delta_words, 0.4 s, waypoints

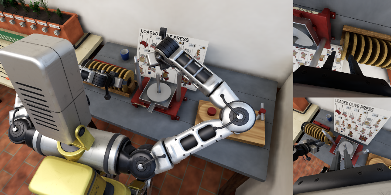R -5 602 615, -14 82 56, 97 0 25, 12. L -221 833 725, 28 77 57, -90 0 44, 40. Base. Camera 999, -8 81 59, 100 9 0

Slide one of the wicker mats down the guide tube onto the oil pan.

R right 1 near 2 tipaway 0 L right 2 up 1 near 1 tipaway 0 B505500515
